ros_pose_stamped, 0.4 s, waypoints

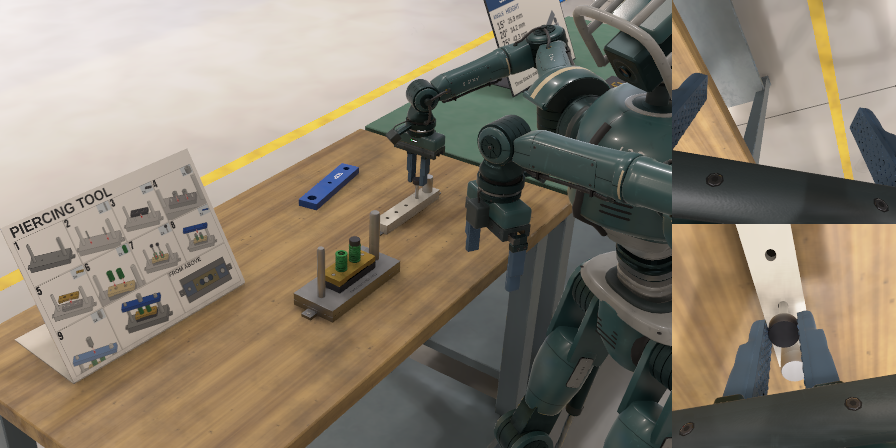R 185 -556 78, 0 -1 -100, 50 -86 1, 22. L 400 116 299, 0 0 -100, 0 100 0, 110. Base. Camera 1055 1103 1052, -32 -80 -51, -93 37 0
right_pose: {position: {x: 0.1845, y: -0.5563, z: 0.0775}, orientation: {x: 0.966, y: 0.260, z: 0.001, w: 0.004}}
right_gripper: {position: 0.0216}
left_pose: {position: {x: 0.4005, y: 0.1161, z: 0.2993}, orientation: {x: -0.001, y: 1.000, z: 0.000, w: 0.000}}
left_gripper: {position: 0.1100}
base: {forward: 0.0000, left: 0.0000, turn_left: 0.000}

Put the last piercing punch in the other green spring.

right_pose: {position: {x: 0.2326, y: -0.5265, z: 0.1234}, orientation: {x: 0.966, y: 0.260, z: 0.003, w: 0.001}}
right_gripper: {position: 0.0000}
left_pose: {position: {x: 0.4004, y: 0.1163, z: 0.2994}, orientation: {x: -0.001, y: 1.000, z: 0.000, w: 0.000}}
